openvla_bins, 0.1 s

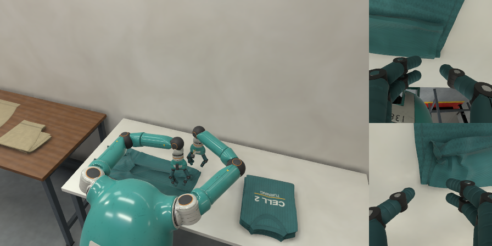R 74 238 1729, -2 80 60, -92 -25 30, 43, tips 0 -31 146, 12 29 147, -12 30 147. L -24 325 1594, 6 93 36, 98 2 -22, 25, tips 0 22 146, 12 -21 147, -12 -21 146. Base. Camera 1319, 2 -80 -60

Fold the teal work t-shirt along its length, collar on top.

128 128 128 128 128 128 88 128 128 128 128 128 128 128 128 128 130 129 126 137 133 133 51 128 128 128 128 128 128 128 128 128 128 128 128
